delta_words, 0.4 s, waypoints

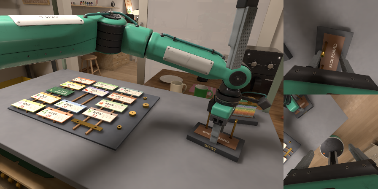R 159 53 178, 0 100 0, 51 0 -86, 110. L 260 353 455, 0 100 0, -62 0 -78, 57. Base. Camera 387, 2 43 90, 100 -4 0

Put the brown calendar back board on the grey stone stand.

R right 0 tipaway 0 L right 0 open 15 B500500500
